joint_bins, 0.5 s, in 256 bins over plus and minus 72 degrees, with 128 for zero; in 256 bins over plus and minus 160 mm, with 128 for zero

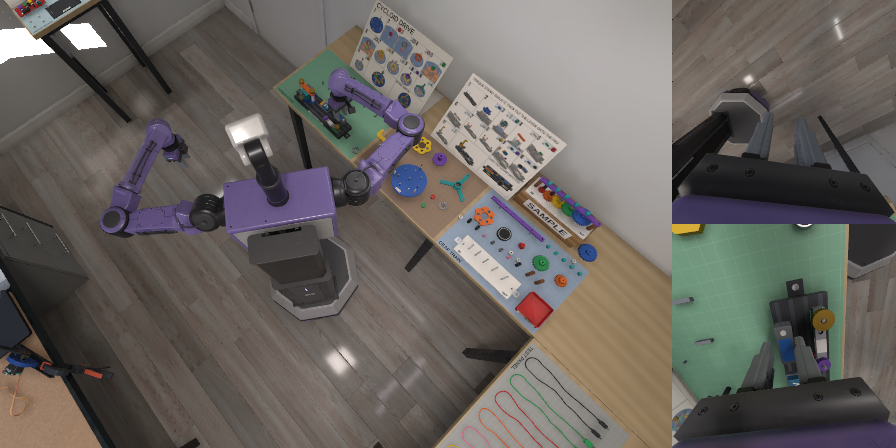R joints 87 56 89 99 -59 -105 43, 523 -268 59, 1 0 -100, -54 84 -1, 31. L joints 145 93 40 123 -50 -118 -30, 391 390 109, 0 0 -100, 98 -19 0, 31. Torso joints 700. Base. Camera -397 -141 1374, 31 -2 -95, -16 -99 -4

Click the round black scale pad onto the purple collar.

130 153 132 127 134 120 105 106 128 128 128 128 128 128 128 87 127 128 128 128
